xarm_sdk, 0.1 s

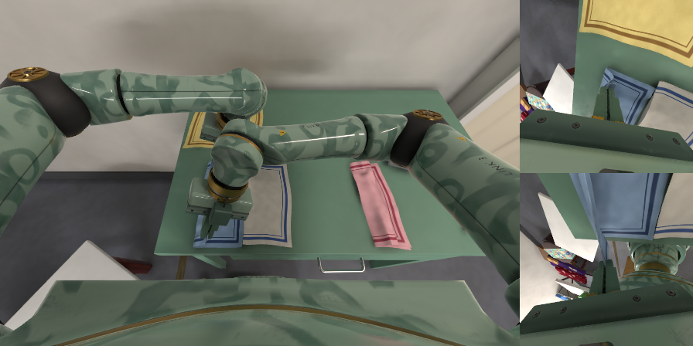R 255 110 882, -41 39 -83, 0 -90 -43, 2. L 464 116 867, -2 42 -91, -1 -91 -42, 2. Base. Head 0 60. Camera 155 0 1303, 50 0 -87, 0 -100 0
right.set_servo_cartesian([255.4, 110.2, 882.3, -152.7, 21.5, 11.0])
right.set_gripper_position(15)
left.set_servo_cartesian([464.4, 116.4, 866.6, -155.3, 1.1, 0.2])
left.set_gripper_position(12)
base.move(0.0, 0.0, 0.0)
head.move(0.1, 60.0)

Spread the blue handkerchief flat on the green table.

right.set_servo_cartesian([252.9, 93.7, 868.7, -151.6, 21.6, 11.8])
right.set_gripper_position(0)
left.set_servo_cartesian([466.0, 102.3, 856.0, -154.4, 0.5, 0.4])
left.set_gripper_position(0)
base.move(0.0, 0.1, 0.0)
